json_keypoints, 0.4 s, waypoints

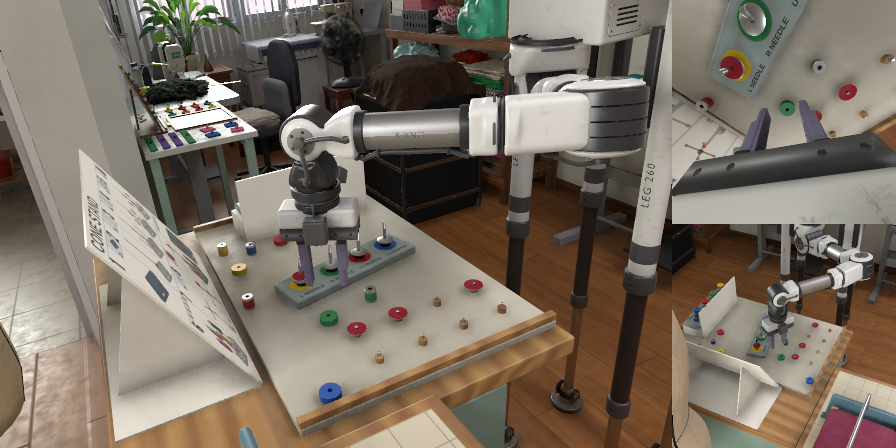R 746 41 81, 0 -1 -100, -80 60 0, 41. Base. Camera 1040 666 501, -41 -80 -44, -86 50 -10
{"arm": {"points": [745.8, 42.0, 201.5, 770.1, 23.0, 81.6, 721.8, 59.7, 81.4]}, "base": [0.0, 0.0, 0.000]}

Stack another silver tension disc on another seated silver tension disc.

{"arm": {"points": [740.9, 107.9, 166.7, 765.0, 88.7, 46.8, 717.0, 125.7, 46.5]}, "base": [-0.1, 0.0, 0.000]}
